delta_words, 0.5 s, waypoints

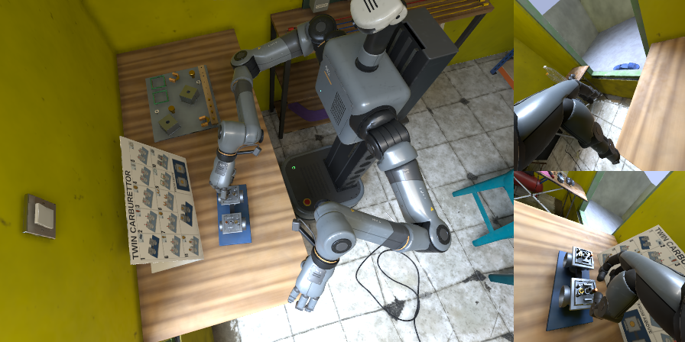R -130 921 327, 0 100 0, -42 0 -91, 11, tips 18 27 107, 26 66 109, 6 44 75, -13 41 66. L 98 826 22, -1 100 0, 38 0 92, 96, tips 17 13 122, 29 -106 123, 6 -107 125, -18 -107 121. Base. Camera 1064, -3 92 39, 100 3 0

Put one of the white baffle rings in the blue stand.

R left 116 down 30 away 133 cw 16 open 3t500498500i501502500m500500500r500500500 L away 1 tipaway 0 B500500500
